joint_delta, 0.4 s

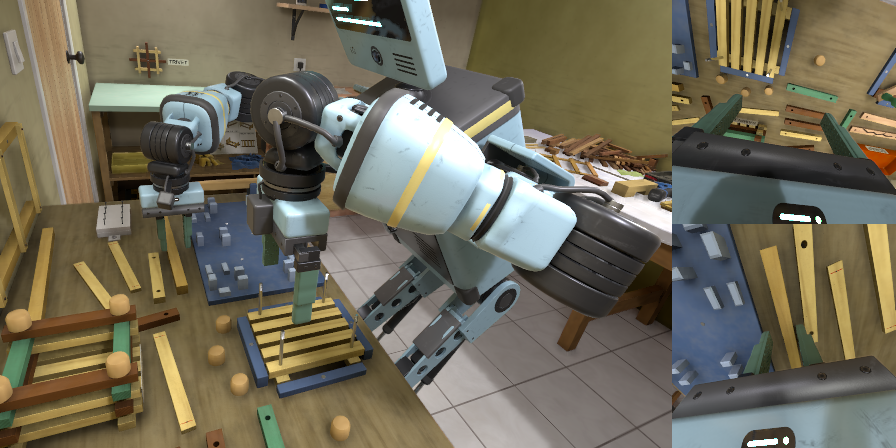R joints 133 12 -105 71 -77 82 -36, 598 -57 59, 0 -1 -100, 100 5 0, 34. L joints 145 57 -90 100 105 -105 45, 500 329 209, 0 0 -100, 0 100 0, 110. Torso joints 319. Base. Camera 644 719 505, -41 -79 -45, -91 41 11

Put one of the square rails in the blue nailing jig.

R497499500495499497503500 B500500500
